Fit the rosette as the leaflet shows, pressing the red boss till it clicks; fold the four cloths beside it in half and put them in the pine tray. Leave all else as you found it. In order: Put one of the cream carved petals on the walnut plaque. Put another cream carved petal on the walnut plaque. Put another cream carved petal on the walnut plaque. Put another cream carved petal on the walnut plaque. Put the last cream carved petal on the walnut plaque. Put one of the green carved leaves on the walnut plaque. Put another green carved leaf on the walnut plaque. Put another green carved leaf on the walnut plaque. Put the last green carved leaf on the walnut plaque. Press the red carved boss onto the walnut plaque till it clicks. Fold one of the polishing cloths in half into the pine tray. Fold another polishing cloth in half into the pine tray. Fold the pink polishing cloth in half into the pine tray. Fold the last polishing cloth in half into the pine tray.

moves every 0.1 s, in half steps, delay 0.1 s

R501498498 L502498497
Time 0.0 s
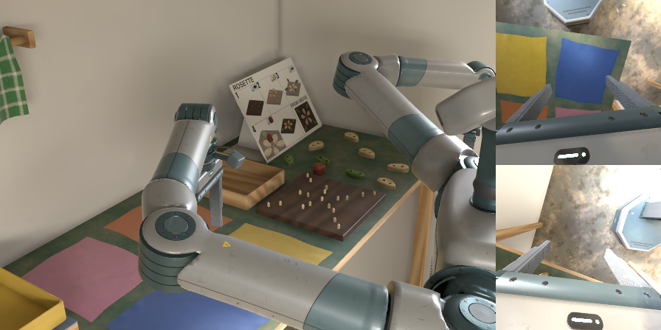C526 R649687623500600500466500406128e567611607 L474673515500600500466500406128e472623432

R489498496
R470496492500500500493
R440494489
R412494485500500500495
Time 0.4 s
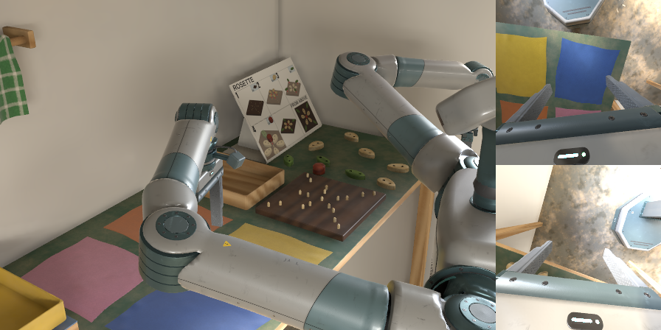C526 R647687623500600500466500406121e566612606 L475673515500600500466500406128e472623432

R393494483
R385494481500500500495
R383494480 L501498498
R385494481499500502495
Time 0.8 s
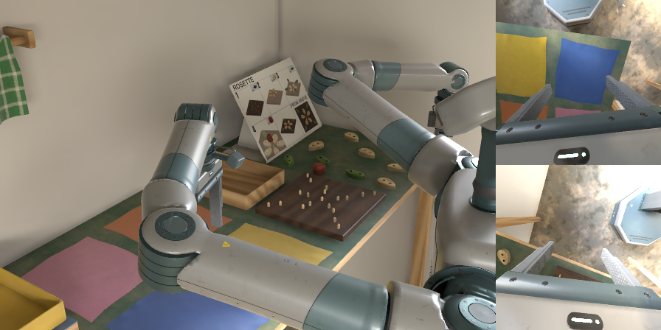C526 R629686620501600500466500406111e551613597 L474673515500600500466500406128e472623432

R385492481
R385492481499500502496
R382492481
R382494481502500501495
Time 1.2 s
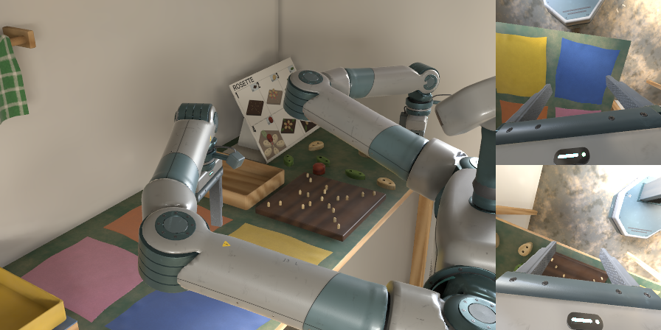C526 R611686618501600500466500406102e535615583 L474673515500600500466500406128e472623432

R382494481
R383494480501500503495e434518398
R385492481499500502500
R384492482499500502495
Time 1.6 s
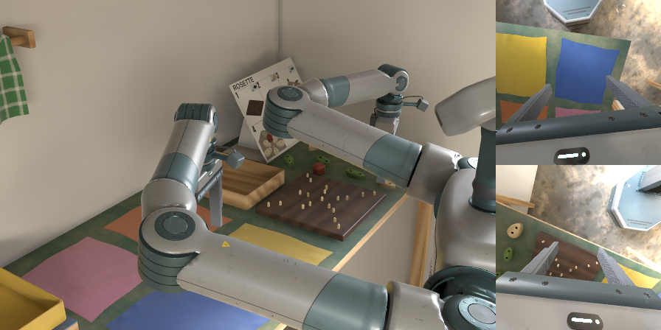C526 R591685615501600500466501406092e522619566 L474673515500600500466500406128e472623432

R384494482
R382494481499500502495
R382494481
R383492480
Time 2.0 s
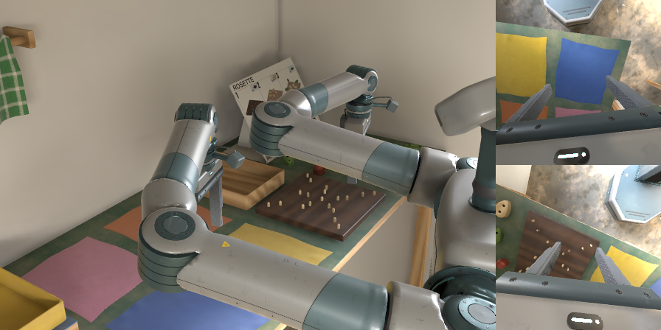C526 R568684612501600500466500406082e514623550 L474673515500600500466500406128e472623432

R395494482e475516422
R415494484
R444496489
R471496495502500501497
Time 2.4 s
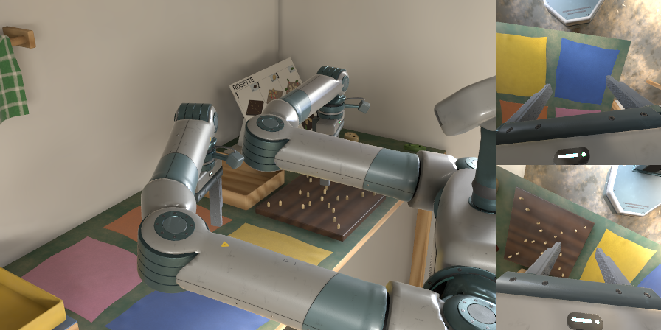C526 R551684609501600500466500406082e510626537 L474673515500600500466500406128e472623432

R490498497502500501497
hold
hold
R503498499
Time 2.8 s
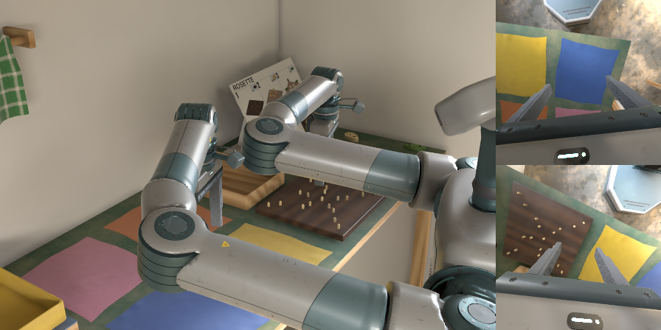C526 R548684609500600500466500406079e509626534 L474673515500600500466500406128e472623432

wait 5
R504496498
R504494498
hold
R502496497
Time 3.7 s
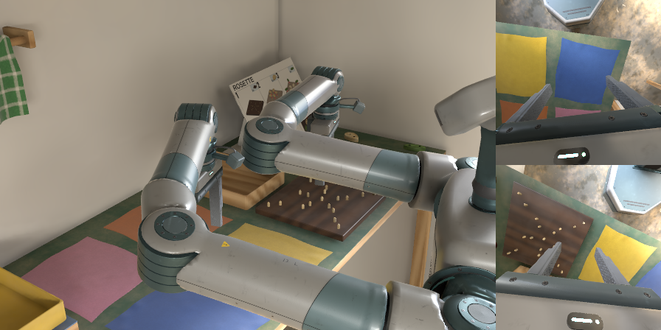C526 R549683609500600500466500406079e509626535 L474673515500600500466500406128e472623432

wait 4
R501494498
R501490498e500494500 Le499502502
R501484498e500488500 L502500497e497498501
R504478498e500480500 Le496496500
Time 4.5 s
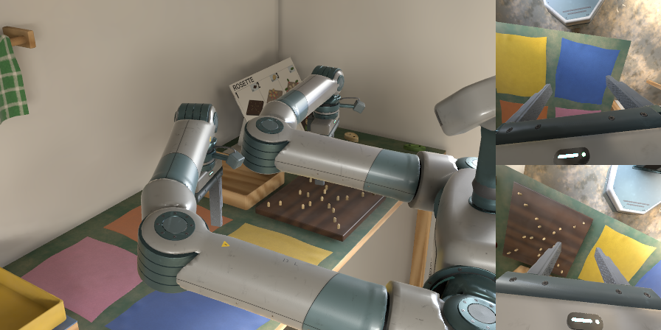C526 R549683609500600500466500406079e509626535 L474673515500600500466500406128e472623432

R504472498e500476500 Le496494500
R502466497e500472500 L501500498e496492500
R501462498e500468500 Le496488500
R501456498e500464500 Le494486499
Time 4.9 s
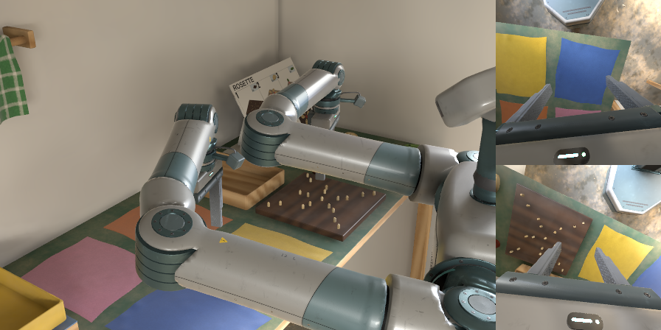C526 R549679608500600500466500406079e510621535 L474673515500600500466500406128e471621432

R501454498e500458500 Le494484499
R501450498e500454500 Le494484499
R501446498e500452500 Le494482499
R501444498e500450500 Le494482499
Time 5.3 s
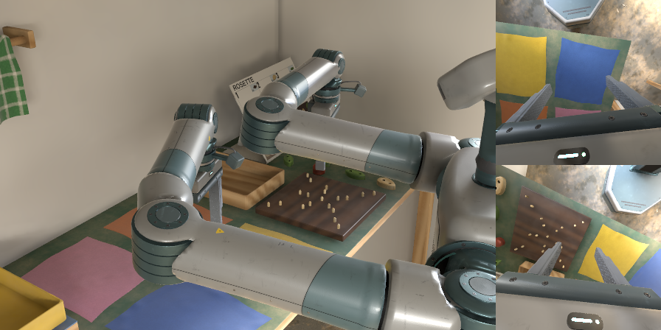C526 R549671609500600500466500406079e510614535 L474673515500600500466500406128e470618431

R502442497e500448500 Le496480500
R502442497e500448500 Le497480498
R502442497e500450500 Le497482498
R501442498e500450500 Le497482498
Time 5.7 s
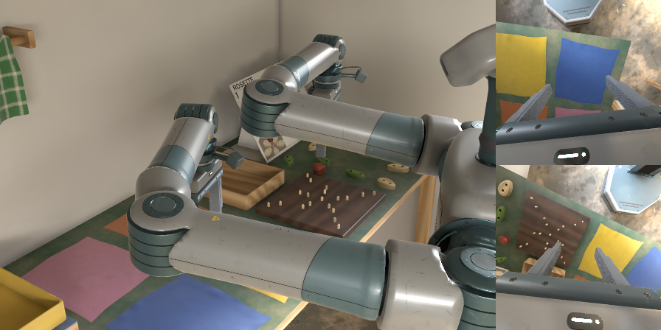C526 R549662608500600500466500406079e510604534 L474673515500600500466500406128e469614431

R501444498e500450500 Le498482499
R503446499e500452500 Le498482499
R503448499e500454500 Le498482499
R503450499e499458502 Le500484500
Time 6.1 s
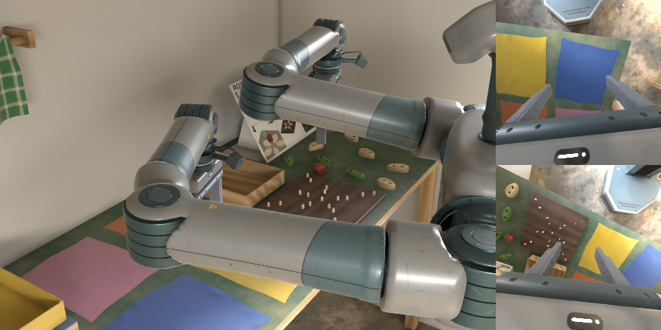C526 R549653609500600500466500406079e510595534 L474673515500600500466500406128e469611430

R501454498e498460499 Le500482500
R502460497e498464499 Le500484500
R502468497e498470499 Le500488500
R502472497e500474500 L502496497
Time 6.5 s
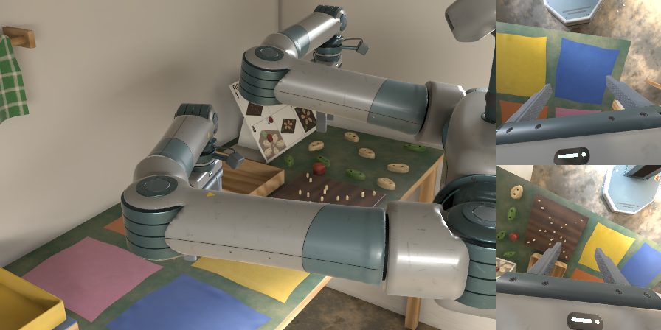C526 R549645609500600500466500406079e510588535 L474673515500600500466500406128e469607430

R501478498e500482500
R501482498e500490500
hold
hold
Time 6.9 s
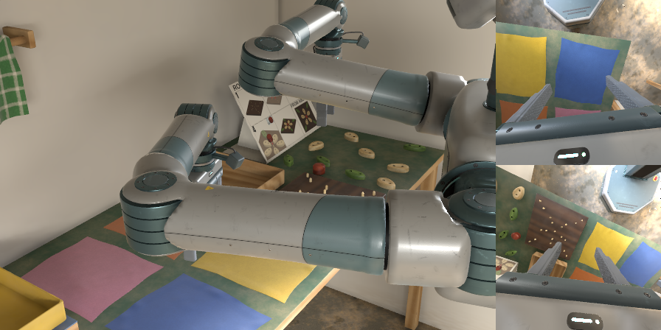C526 R549641609500600500466500406079e510583535 L474673515500600500466500406128e469606430

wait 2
R504498498
R512500500502500497500
R521502503502500492500e498506499
R533504507503502486500e498506499
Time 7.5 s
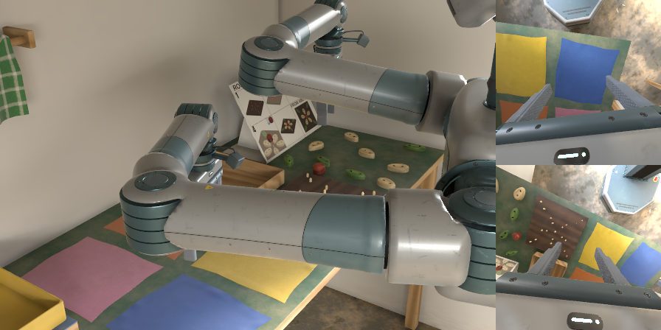C526 R550641609501600501466501406079e510583535 L474673515500600500466500406128e469606430

R544506511505502480500e499502497
R559508517508502474500e499502497
R571508522509500468500e498508496
R579504526512498463500e498510496
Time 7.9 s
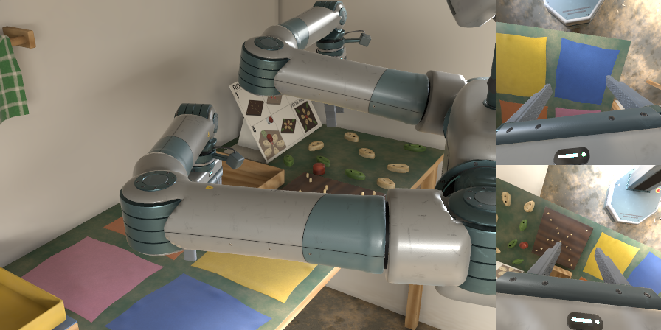C526 R557643611513599503465508406079e509584535 L474673515500600500466500406128e469606430

R588498531513496457500e497510494
R594492537515494453500e497510494
R598484542517490450500e497512494
R599474549517486445500e497512494
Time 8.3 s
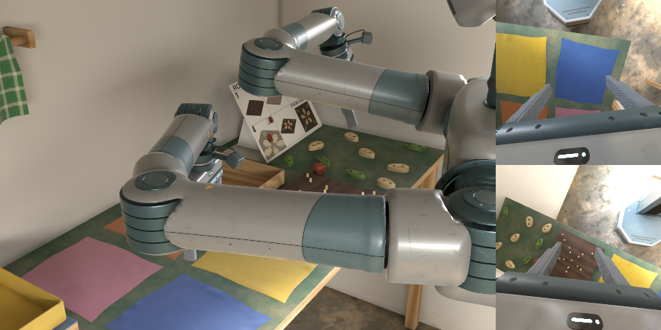C526 R572643617536592511471522407079e509584534 L474673515500600500466500406128e469605430

R593464555519482442500e496516491
R584452563520476440500e496518491
R570444572522470441500e496520491
R553438581519464442500e496514491
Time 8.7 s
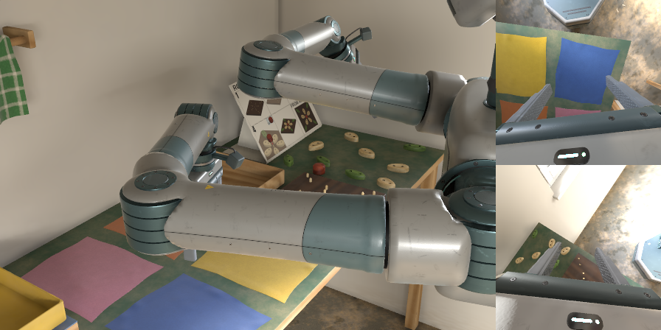C526 R587637627562574525492539408079e509585534 L474673515500600500466500406128e469605430

R536436587518460444500e497514494
R512436592517454445500e497518494
R490440595517450450500e497520494
R466448596515446453500e493522487
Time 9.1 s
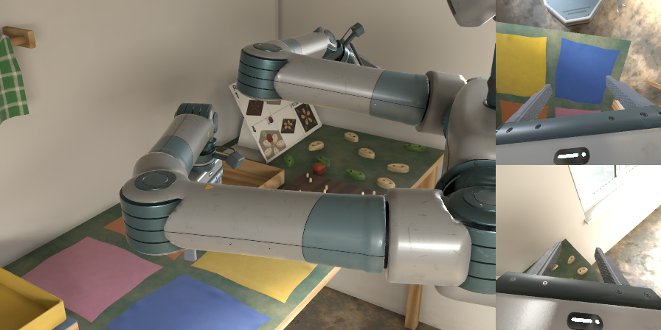C526 R593627642573548548526545415079e509586533 L474673515500600500466500406128e469605430

R445458593513442457500e496520491
R425470588509440459500e497520494
R411482581506440464500e497518494
R398494571503440470500
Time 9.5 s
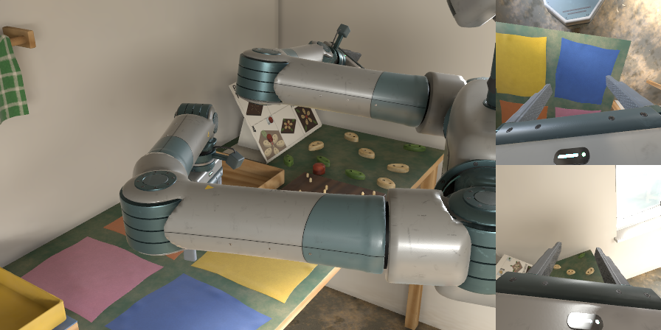C526 R583620658563527573563539432079e508588532 L474673515500600500466500406128e469606430

R391506558500440475500
R389516545498442478500
R391522535496446482500e499512497
R397528524496452486500e497516494
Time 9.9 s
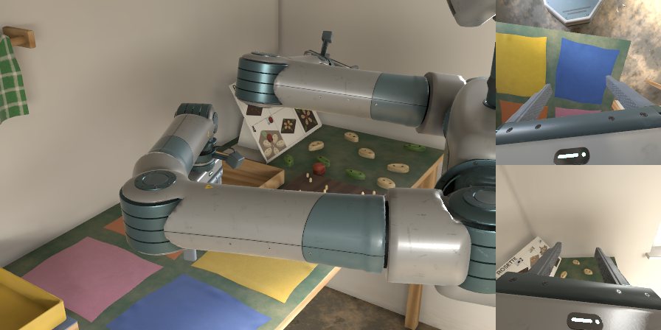C526 R565622668538519591587527458079e508589531 L474673515500600500466500406128e469605430

R404532515494456490500e497514494
R414530506493462492500e499506497
R428528501492466493500e500504500
R442524497493472496500
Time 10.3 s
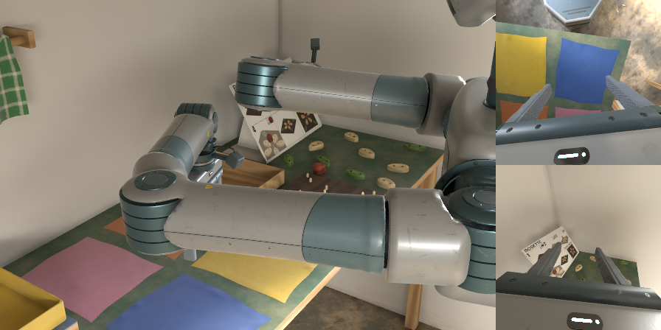C526 R548627671516520597596520480079e508591530 L474673515500600500466500406128e469605430

R459518495495480497500
R472510496498488499500
R486504497498494499500
hold
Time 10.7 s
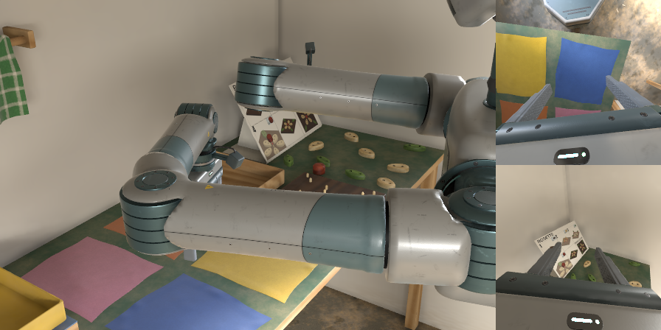C526 R541631671505523597598518491079e508591530 L474673515500600500466500406128e469605430

hold
R504498498
hold
hold
L503500499
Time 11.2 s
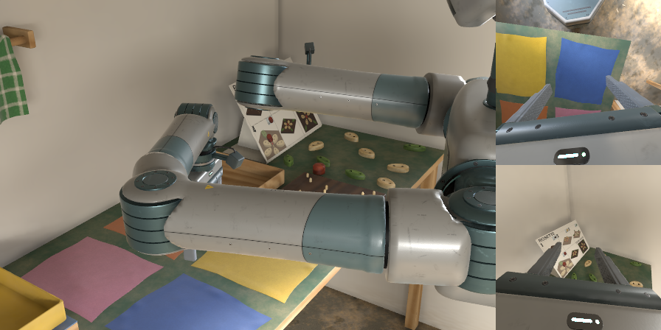C526 R540631671504523597598517491079e508591530 L474673515500600500466500406128e469605430

hold
Re497510501 Le499500502
Re497510501 Le502494501
R501498498e497510501 Le502488501
Re497508501 L502500497e502488501
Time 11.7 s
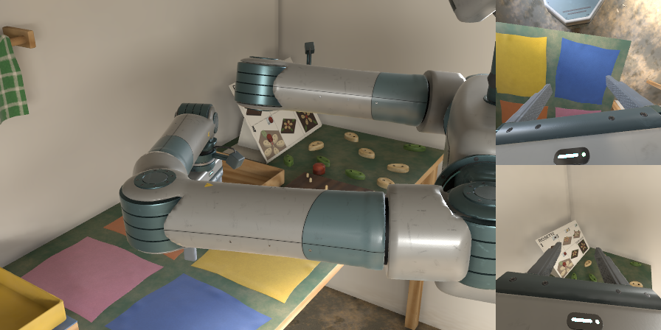C526 R541631671504523597598517491079e507591530 L474673515500600500466500406128e469605430

Re497506501 Le502486501
Re497504501 Le502482504
Re499506502 Le503482502
Re500506500 L501500498e503482502
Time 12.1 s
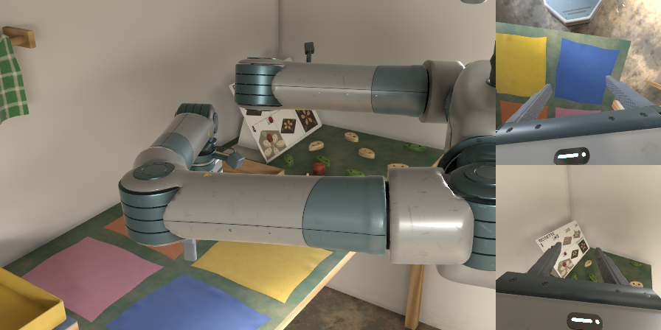C526 R540631671504523597598518491079e507591530 L474673515500600500466500406128e469602430

Re500504500 Le505482503
Re503504499 Le505482503
Re503504499 Le505480503
Re504504498 Le505482503
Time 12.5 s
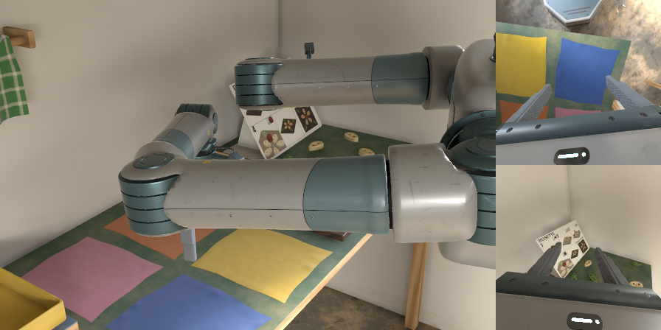C526 R540631671505523597598518491079e507591530 L474673515500600500466500406128e469598430

Re504502498 L504498498e505484503
R502496497e504500498 Le505486503
Re504502500 L501496498
hold
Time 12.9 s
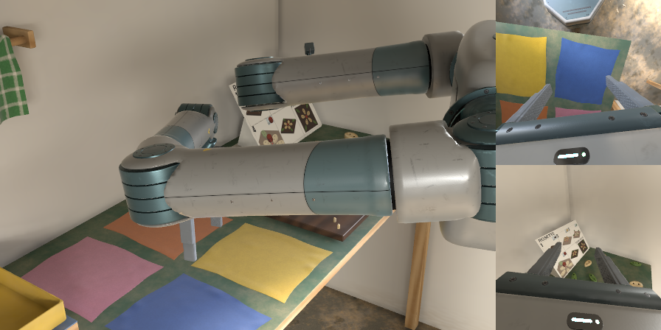C526 R541631671505523597598518491079e508591530 L474673515500600500466500406128e470595431

L501496498
hold
hold
R497496494505494496503
R490496490510488490504
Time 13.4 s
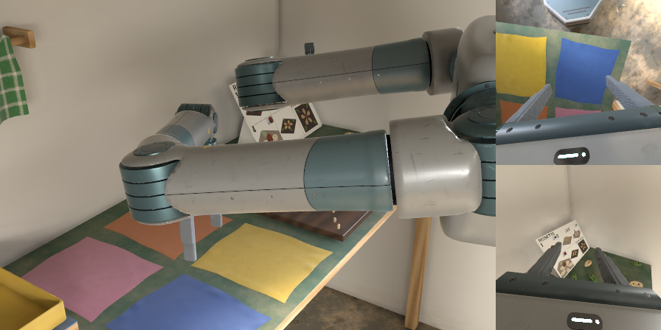C526 R540631671504523597598518491079e508591530 L474673515500600500466500406128e470594431

R482498483517482482500
R475498479520476477500
R470502476525472473500
R470504476526470471503
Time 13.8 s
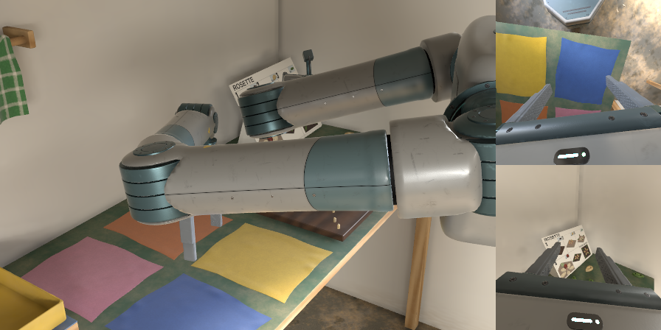C526 R537631669496515599600507503083e510603525 L474673515500600500466500406128e470594431

R471506474526470471500
R471504474525472473500e553612470
R480502482517480482500e528556486
R490500490510490490500e501496503
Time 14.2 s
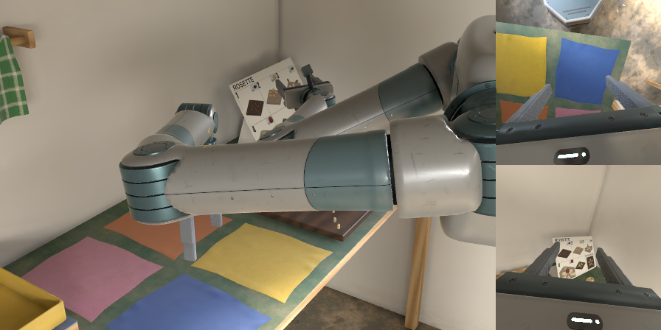C526 R532633665481503598597489520086e517624519 L474673515500600500466500406128e470594431

Re477450517
Re466424524
Re465418529
Re469414535
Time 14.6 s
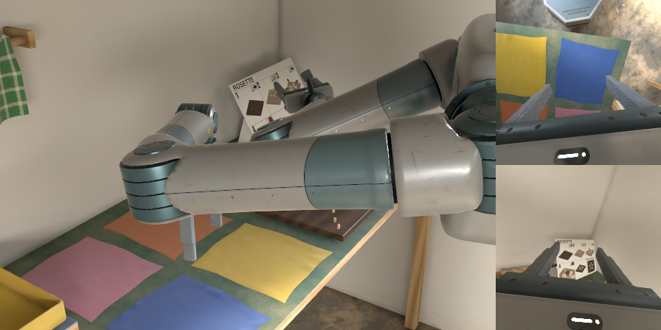C526 R531633664478500598597486522086e516621520 L474673515500600500466500406128e470594431

Re472412537
Re475408544
Re480408548
Re483404550
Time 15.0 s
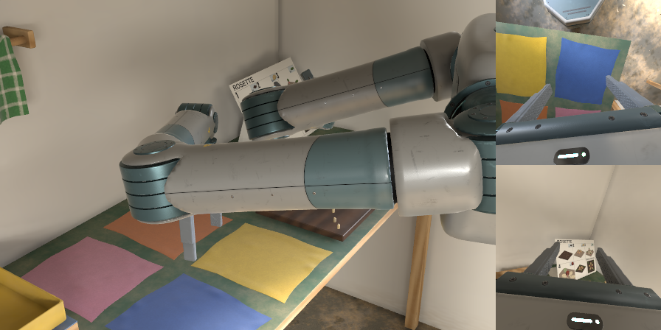C526 R531633664478500598597486522086e511606526 L474673515500600500466500406128e470594431

R499498497500498500503e490418550
R490498490507490492500e498464531
R480502482515482481500e506520510
R474506474522474473500
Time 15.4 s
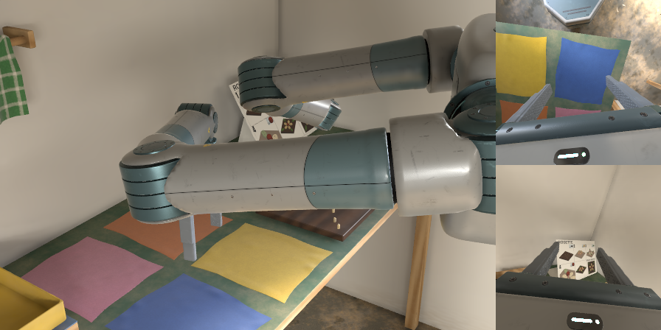C526 R530633664475499597596483524089e509593534 L474673515500600500466500406128e470594431

R470508472525472473503
R468508471525470473500
R468508471526470471500
R469508469526470471500
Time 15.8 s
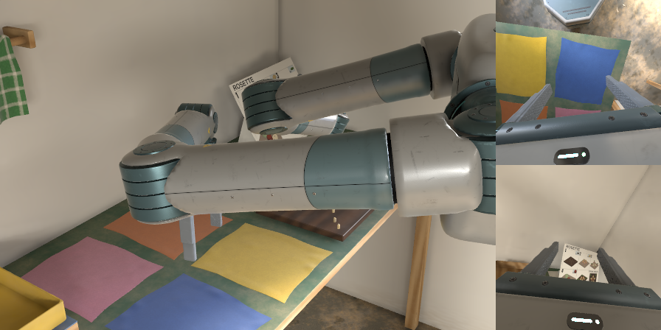C526 R525635659459491591586464535092e511604532 L474673515500600500466500406128e470594431

R469508469526470471504
R468508468525470473500
R469510469525470473500e528562504
R469512469526470471500e528558507
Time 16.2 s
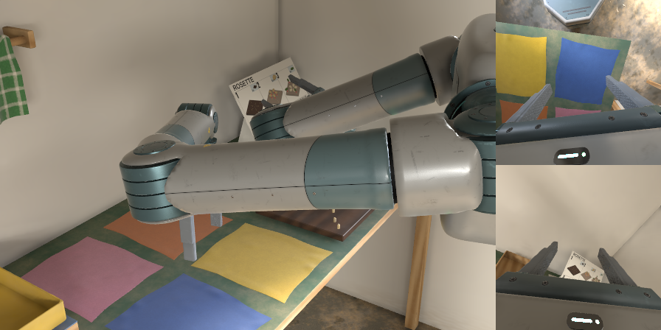C526 R519636654442487581572445542096e516617531 L474673515500600500466500406128e470594431

R470512467526472471503
R470512467526472471500
R470512467525470473500
R472512468523470472500
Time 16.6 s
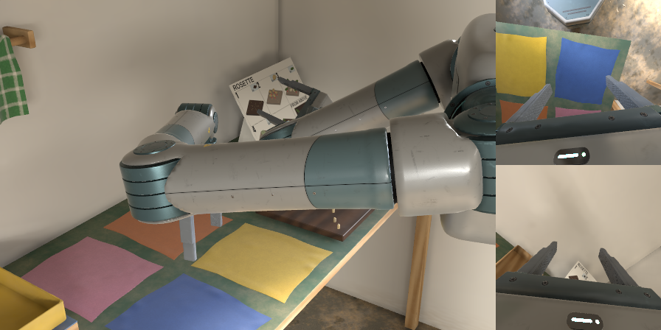C526 R514639650429487570556429543099e520627532 L474673515500600500466500406128e470594431

R472512468523470472504
R473514466526470471500
R473514466526470471500
R473516466526470471500e528534516
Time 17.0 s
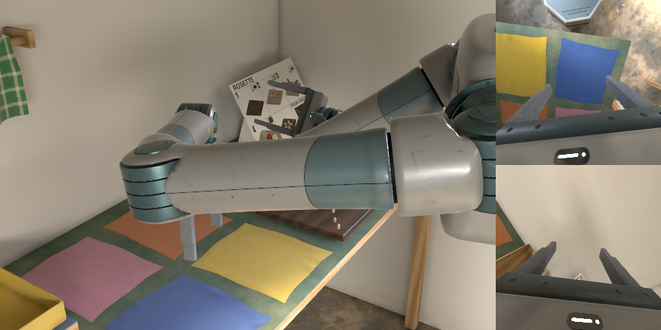C526 R508642644415492553532414540103e526636534 L474673515500600500466500406128e470594431

R471514465525472473504
R473516466525472473500
R473516466525470473500
R476516466524470470500
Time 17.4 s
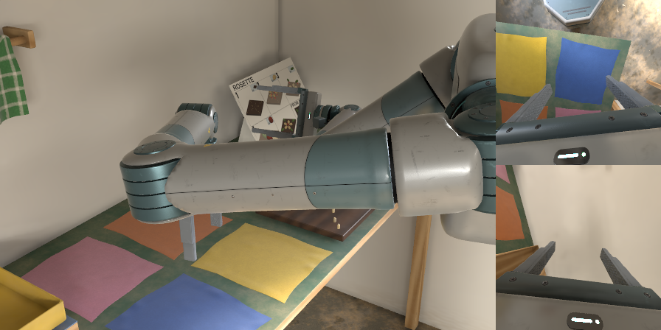C526 R503645639407501537511405530107e531642536 L474673515500600500466500406128e470594431

R476516466524470470503
R479516468526472471500
R481516469526474474500
R488512473530478476500
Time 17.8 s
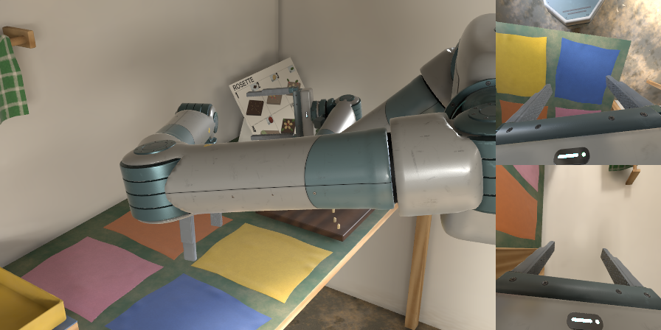C526 R500648634404512523492402518110e536647539 L474673515500600500466500406128e470594431

R497508477536482477503e522520506
R502506480540484479500
R504506481540486479500
R504506481540486479500
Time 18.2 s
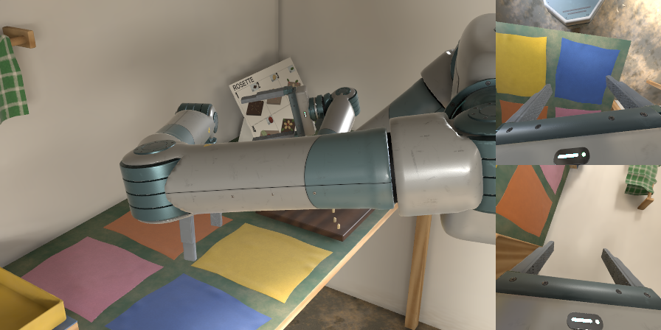C526 R498650630404523515476403493113e541651540 L474673515500600500466500406128e470594431

R503504483540486479503
R504506484541486480500
R504506484541486480500
R505506482541486480500e525522493
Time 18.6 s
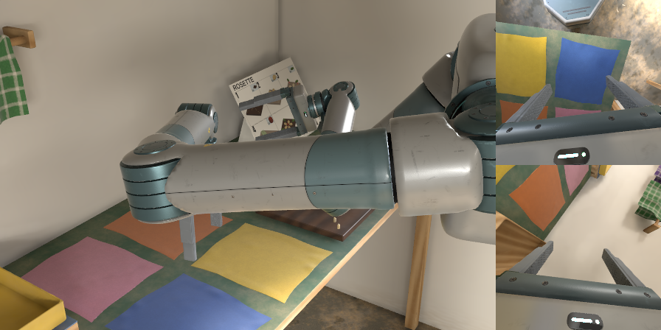C526 R498651628406531514466410472116e545655540 L474673515500600500466500406128e470594431

R505504482540486479503
R504504484540486479500
R506506485540488479500
R504506484540486481500
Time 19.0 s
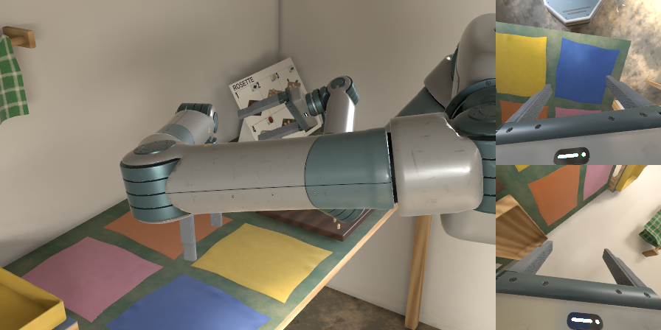C526 R499653625410540515458427446119e550659539 L474673515500600500466500406128e470594431

R506506485540486481500
R504504484541486480500
R506504485540486479504e527520492
R504504484540486479500
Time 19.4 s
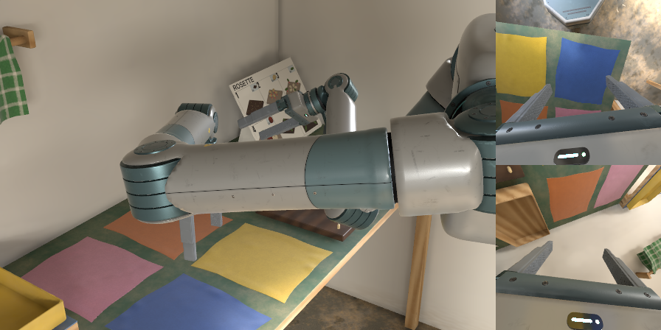C526 R500654624413546518456444430119e556664537 L474673515500600500466500406128e470594431

R505504487540486479500
R505504487541486480500
R505504487541486480503
R506504485540486481500
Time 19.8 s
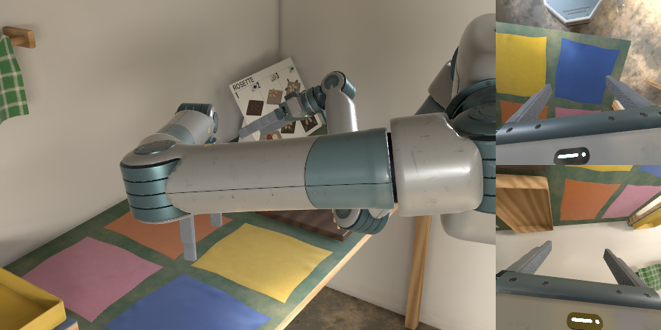C526 R500656621418553523457472414126e562667536 L474673515500600500466500406128e470594431

R505504487539488480500e533518491
R505502487539488480500e530518492
R505502487540488479500e532516493
R504502489535488483500e530514496
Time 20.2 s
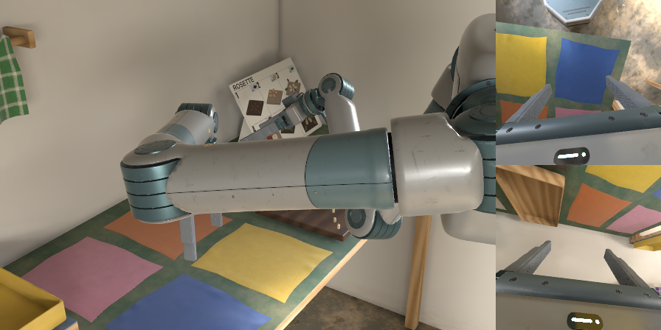C526 R501657620422556529461494408126e568671535 L474673515500600500466500406128e470594431

R503500490526490487500
R503500495516494493500
R503498495
hold
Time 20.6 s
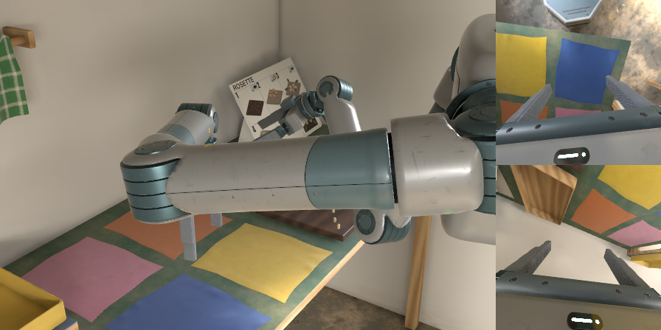C526 R501657618426557534468514406126e573673534 L474673515500600500466500406128e470594431

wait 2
R501496498
R502494501
R502488508502502501500e507500516
R504482514503504502500e516502525
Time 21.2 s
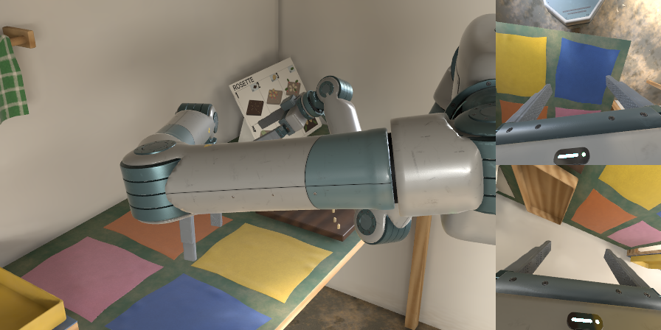C526 R501657618426557535468515406126e573674534 L474673515500600500466500406128e470594431

R503476520505504503500e528502536
R502470524505506503500e534502545
R501464526507506504500e542500556
R500460528509506505500e551500564
